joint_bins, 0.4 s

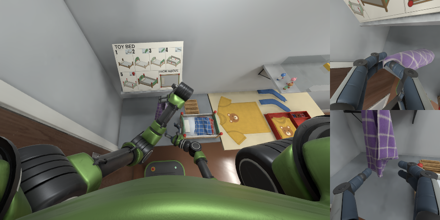R joints -8 -29 93 95 -50 -14, 399 -66 221, 91 31 -29, 32 -95 0, 59, tips 0 -39 146, 12 37 147, -12 37 147. L joints -43 20 96 -19 -104 126, 516 -5 406, 27 71 -65, 23 -70 -67, 0, tips 0 5 146, 12 -4 147, -12 -5 147. Torso joints 836. Base. Camera 97 -5 1063, 47 -3 -88, -6 -100 0

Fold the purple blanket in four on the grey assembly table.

118 130 129 131 138 131 120 128 128 128 128 128 128 128 128 128 130 130 126 123 128 154 0 128 128 128 128 128 128 128 128 128 128 128 128 128
